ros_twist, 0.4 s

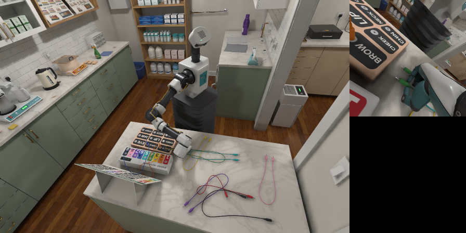R 276 -459 876, -1 1 -100, -53 85 1, 5, tips 18 32 107, 18 62 108, 7 43 74, -10 40 66, -22 40 59. Base. Camera 799 -919 1898, -57 46 -68, 69 72 -9

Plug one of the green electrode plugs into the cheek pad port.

twist: {linear: {x: 0.000, y: 0.000, z: 0.000}, angular: {x: 0.00, y: 0.00, z: 0.00}}
gripper: {position: 0.000}
thumb: {thumb_x: 0.000, thumb_y: 0.005, thumb_z: 0.000}
index: {index_x: 0.003, index_y: -0.013, index_z: 0.000}
middle: {middle_x: 0.000, middle_y: 0.000, middle_z: 0.000}
ring: {ring_x: 0.000, ring_y: 0.000, ring_z: 0.000}
little: {little_x: 0.000, little_y: 0.000, little_z: 0.000}
cmd_vel: {linear: {x: 0.000, y: 0.000}, angular: {z: 0.000}}
